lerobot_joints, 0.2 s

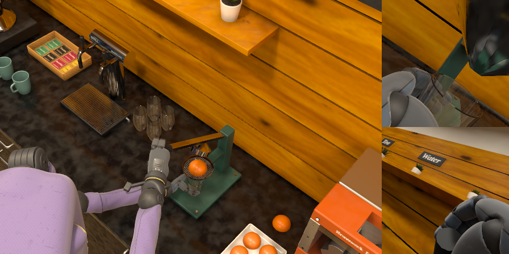R joints 93 -7 -84 75 -122 6 -144, 429 292 486, 11 80 -59, 18 57 80, 20, tips 17 22 106, 26 57 107, 7 57 107. L joints 14 6 19 65 17 -1 66, 586 429 66, 92 -31 -24, -32 -95 0, 46, tips 18 -12 105, 26 -73 106, 7 -73 106. Torso joints 516. Camera 439 -654 1715, 6 65 -76, 100 -5 4
{"right_j1.pos": 92.6, "right_j2.pos": -6.9, "right_j3.pos": -83.7, "right_j4.pos": 74.7, "right_j5.pos": -121.5, "right_j6.pos": 6.4, "right_j7.pos": -144.4, "right_grip.pos": 24, "right_thumb_x.pos": 17.1, "right_thumb_y.pos": 21.8, "right_thumb_z.pos": 105.6, "right_index_x.pos": 26.3, "right_index_y.pos": 57.4, "right_index_z.pos": 107.2, "right_middle_x.pos": 7.2, "right_middle_y.pos": 57.5, "right_middle_z.pos": 107.2, "left_j1.pos": 14.3, "left_j2.pos": 5.9, "left_j3.pos": 18.6, "left_j4.pos": 65.4, "left_j5.pos": 16.8, "left_j6.pos": -0.7, "left_j7.pos": 65.7, "left_grip.pos": 55, "left_thumb_x.pos": 17.9, "left_thumb_y.pos": -11.8, "left_thumb_z.pos": 105.4, "left_index_x.pos": 26.3, "left_index_y.pos": -73.1, "left_index_z.pos": 106.2, "left_middle_x.pos": 7.2, "left_middle_y.pos": -73.1, "left_middle_z.pos": 106.2, "t1.pos": 515.7}

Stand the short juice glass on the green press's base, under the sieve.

{"right_j1.pos": 92.6, "right_j2.pos": -6.8, "right_j3.pos": -83.6, "right_j4.pos": 74.8, "right_j5.pos": -121.4, "right_j6.pos": 6.7, "right_j7.pos": -144.3, "right_grip.pos": 6, "right_thumb_x.pos": 16.2, "right_thumb_y.pos": 50.8, "right_thumb_z.pos": 93.6, "right_index_x.pos": 26.3, "right_index_y.pos": 34.4, "right_index_z.pos": 96.3, "right_middle_x.pos": 7.2, "right_middle_y.pos": 43.9, "right_middle_z.pos": 102.5, "left_j1.pos": 14.0, "left_j2.pos": 5.8, "left_j3.pos": 18.7, "left_j4.pos": 65.9, "left_j5.pos": 16.8, "left_j6.pos": -0.9, "left_j7.pos": 65.7, "left_grip.pos": 88, "left_thumb_x.pos": 16.9, "left_thumb_y.pos": 8.2, "left_thumb_z.pos": 105.4, "left_index_x.pos": 26.3, "left_index_y.pos": -91.1, "left_index_z.pos": 106.2, "left_middle_x.pos": 7.2, "left_middle_y.pos": -89.1, "left_middle_z.pos": 106.2, "t1.pos": 515.6}
